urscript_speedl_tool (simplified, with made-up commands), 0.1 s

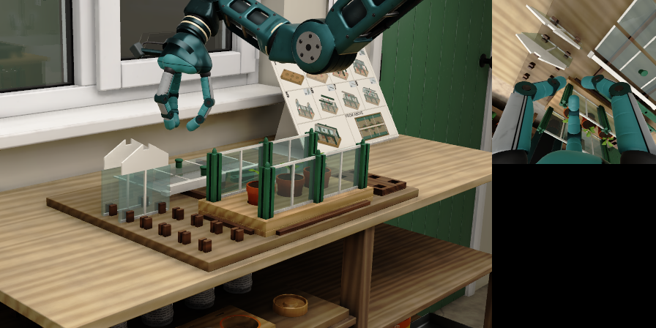R -116 295 1426, -9 99 -8, 60 12 79, 28, tips 0 -23 153, 19 11 153, -20 11 153. Base. Camera 1380, 1 25 97, 100 -3 0

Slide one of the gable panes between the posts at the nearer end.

speedl(in_tool([-0.002, -0.041, 0.015, 0.01, -0.02, -0.17]), a=5)
rq_move(207)
set_thumb([0.000, 0.000, 0.000])
set_index([0.000, 0.000, 0.000])
set_middle([0.000, 0.000, 0.000])
set_base([0.000, 0.000, 0.00])
